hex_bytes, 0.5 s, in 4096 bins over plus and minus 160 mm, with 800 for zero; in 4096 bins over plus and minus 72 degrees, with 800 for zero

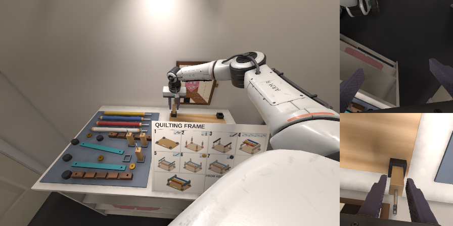R 28 462 608, 1 97 26, -100 0 5, 38. L -437 349 -81, 0 100 0, -82 0 -57, 128. Base. Head -34 40. Camera 553, 0 64 77, 100 0 0

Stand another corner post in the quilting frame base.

75780155E800800800B45800800800800800800000800800800800800
